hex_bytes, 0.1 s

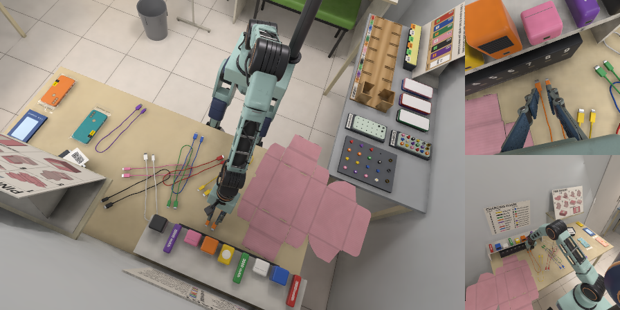R 34 1043 161, -16 94 -30, -89 -1 45, 22. Base. Camera 1105, 9 92 38, 100 -10 0

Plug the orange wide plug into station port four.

7F27FF81C800800800D7F800800800
